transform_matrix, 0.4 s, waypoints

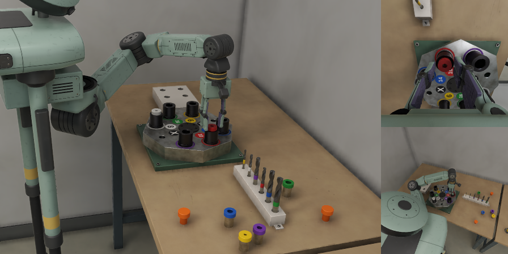R 627 -123 131, 0 0 -100, -98 18 0, 41. Base. Camera -100 -1281 787, 44 78 -44, 88 -46 5
matrix: -0.185 -0.983 0.000 0.627 -0.983 0.185 -0.002 -0.123 0.002 -0.001 -1.000 0.131; gripper: 0.041
base: 0.000 0.000 0.000

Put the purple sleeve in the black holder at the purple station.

matrix: -0.330 -0.944 -0.001 0.614 -0.944 0.330 -0.002 -0.177 0.002 0.000 -1.000 0.151; gripper: 0.050
